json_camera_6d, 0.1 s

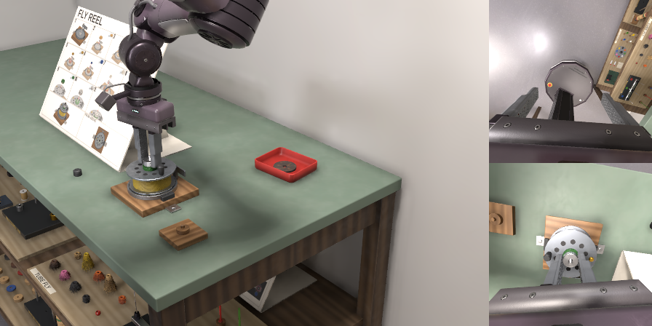R -185 -9 1217, 1 90 45, -80 -26 55, 25. L -651 46 888, 2 89 45, 64 -36 68, 110. Base. Camera 623, -2 -89 -45
{"right": {"position": [-0.185, -0.009, 1.217], "rotation": [-0.605, 0.362, -0.709, -0.796, -0.259, 0.547], "gripper": 0.025}, "left": {"position": [-0.651, 0.046, 0.888], "rotation": [-0.767, -0.277, 0.579, 0.641, -0.359, 0.678], "gripper": 0.110}, "base": [0.000, 0.000, 0.000]}

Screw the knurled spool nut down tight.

{"right": {"position": [-0.184, -0.011, 1.218], "rotation": [-0.612, 0.369, -0.700, -0.791, -0.264, 0.552], "gripper": 0.035}, "left": {"position": [-0.651, 0.046, 0.889], "rotation": [-0.767, -0.277, 0.579, 0.641, -0.360, 0.678], "gripper": 0.110}, "base": [0.000, 0.000, 0.000]}
